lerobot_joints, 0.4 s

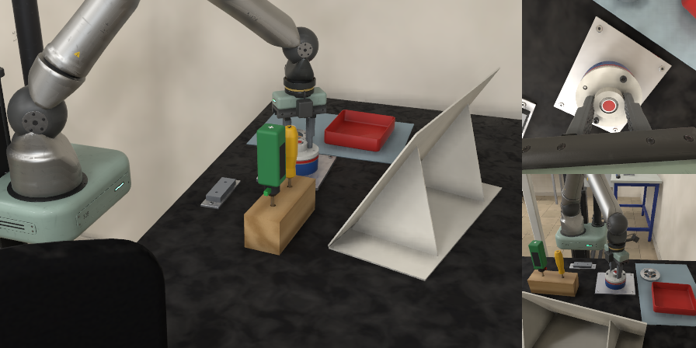R joints -30 33 2 95 -2 52 87, 507 284 792, 0 0 -100, 81 58 0, 39. Torso joints 358. Camera 929 -1154 1441, -30 85 -44, 94 33 0
{"j1.pos": -29.8, "j2.pos": 33.1, "j3.pos": 2.1, "j4.pos": 94.8, "j5.pos": -1.8, "j6.pos": 52.1, "j7.pos": 87.0, "grip.pos": 36, "t1.pos": 358.4}

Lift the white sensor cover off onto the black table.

{"j1.pos": -29.9, "j2.pos": 31.2, "j3.pos": 2.1, "j4.pos": 94.0, "j5.pos": -1.7, "j6.pos": 54.7, "j7.pos": 86.9, "grip.pos": 26, "t1.pos": 358.5}
